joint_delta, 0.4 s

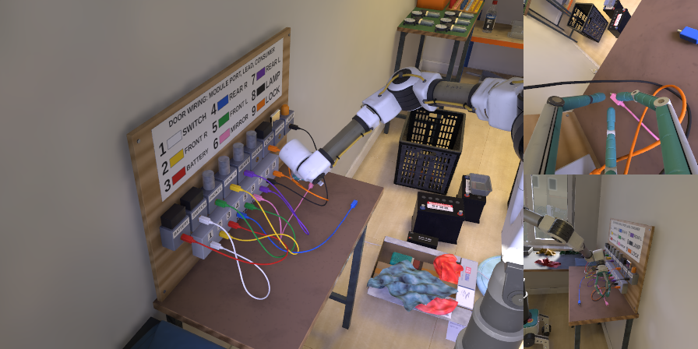R joints 75 40 -114 84 54 -93 -32, 588 -461 59, -2 -70 -72, 2 72 -70, 22, tips 0 -18 200, 15 9 200, -15 9 200. Torso joints 434. Base. Camera 268 869 1025, 29 -76 -58, -93 -36 0

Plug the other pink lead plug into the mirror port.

R464478494425488550483501t500500500i500500500m499500499
